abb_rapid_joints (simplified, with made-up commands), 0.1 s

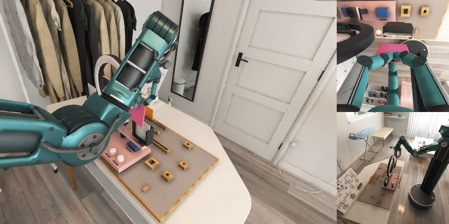R joints 52 52 86 43 -107 149, 476 -356 329, 10 12 -99, -99 -9 -11, 1, tips 0 -8 152, 6 4 152, -10 6 152. Torso joints 730. Base. Camera -20 -310 595, 83 -25 -51, -22 -97 11
MoveAbsJ [52.0,51.7,85.7,42.7,-106.7,149.1], v10, fine, tool0;
g_MoveTo 0.9;
Set_thumb [0.0,-7.6,151.9];
Set_index [6.2,3.6,151.9];
Set_middle [-10.0,5.8,152.4];
Set_torso [730.2];
Set_base [0.0,0.0,0.0];

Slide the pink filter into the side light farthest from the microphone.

MoveAbsJ [52.3,52.7,83.0,40.9,-105.4,147.9], v150, fine, tool0;
g_MoveTo 0.0;
Set_thumb [0.0,0.1,147.9];
Set_index [-4.0,-1.9,145.3];
Set_middle [1.0,-0.7,146.2];
